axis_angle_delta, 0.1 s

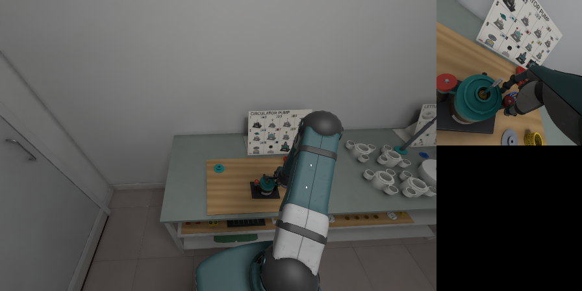R 498 -259 868, 0 0 -100, 85 -53 0, 8, tips -1 31 125, 31 62 126, 7 45 69. Camera 18 158 1739, 67 -12 -73, -18 -98 0

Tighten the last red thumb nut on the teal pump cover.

position: 0.0 0.0 0.0; rotation: 0.46 -0.16 0.87 0.1; gripper: 0.0; thumb: 1.2 1.7 -0.2; index: -0.8 -1.7 -0.5; middle: 0.0 0.0 -0.1
